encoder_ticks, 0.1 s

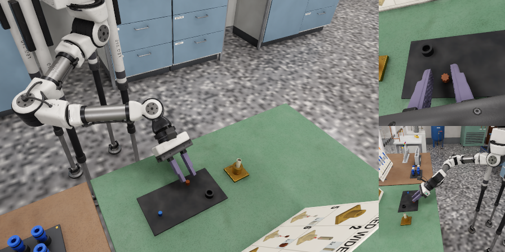R joints 70 74 -97 119 -153 67 66, 823 -78 843, 77 -10 -63, -12 -99 0, 28. Torso joints 605. Camera 1162 -434 1496, -51 54 -68, 71 70 3
2839,2886,950,3400,310,2805,2799,28,605

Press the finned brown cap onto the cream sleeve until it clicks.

2839,2881,945,3392,304,2798,2798,28,605
